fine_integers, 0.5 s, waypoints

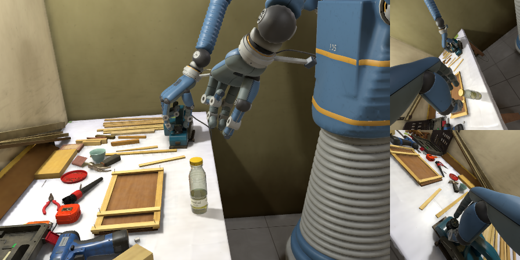R 781 -147 98, 0 0 -100, 97 26 0, 27, tips 27 38 197, 27 113 200, 11 69 114, -19 65 103. L 683 475 297, 38 7 -92, -17 98 0, 51, tips 27 -36 198, 41 -113 200, 11 -113 200, -18 -65 107. Camera 848 1406 632, -9 -94 -34, -99 11 -7
78086,-14684,9798,19123,24897,40,2703,2737,3813,19746,2743,11327,20015,1113,6885,11434,-1859,6485,10287,68330,47517,29723,-2394,27353,531,5062,2691,-3647,19806,4147,-11315,19983,1090,-11283,19984,-1830,-6468,10662

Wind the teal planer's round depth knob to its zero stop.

78082,-14688,14798,19124,24892,41,2679,2718,3804,19746,2745,11272,20020,1066,6911,11920,-1859,6477,10482,68343,47572,29741,-2573,27392,464,5060,2675,-3665,19806,4240,-11365,19980,1094,-11306,19992,-1829,-6468,10675
